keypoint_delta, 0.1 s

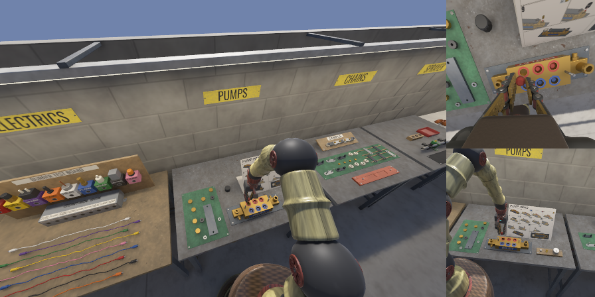R 170 914 486, -1 100 0, 99 1 13, 22. Base. Camera 1058, 0 69 72, 100 0 0

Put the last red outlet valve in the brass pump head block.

R508536503506500500497500499 B500500500
